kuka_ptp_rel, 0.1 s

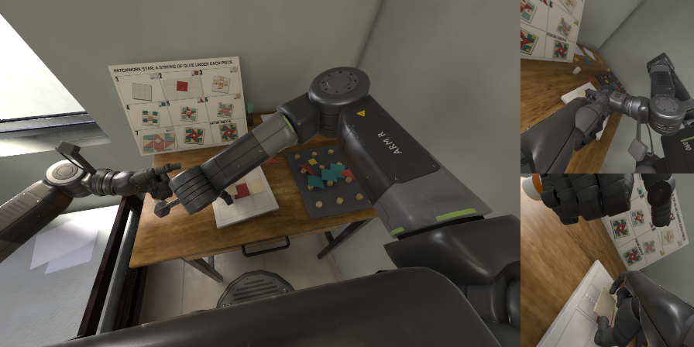R joints 96 0 -107 111 -123 99 -83, 367 35 1017, 5 -36 -93, 99 15 0, 27, tips 16 18 107, 16 77 108, 7 45 63, -10 42 56, -22 41 51. L joints 36 66 -46 107 144 -66 10, 308 158 1110, -71 -69 -16, -70 68 20, 0, tips 54 -100 78, 23 -47 56, 6 -37 55, -11 -35 50, -28 -39 63. Torso joints 388. Base. Head -10 52. Camera 66 -10 1473, 60 -11 -79, -17 -98 0

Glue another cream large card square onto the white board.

R: PTP_REL {A1 -0.40, A2 -0.67, A3 -0.10, A4 -0.82, A5 0.14, A6 0.34, A7 0.54}
R: GRIP(12.1)
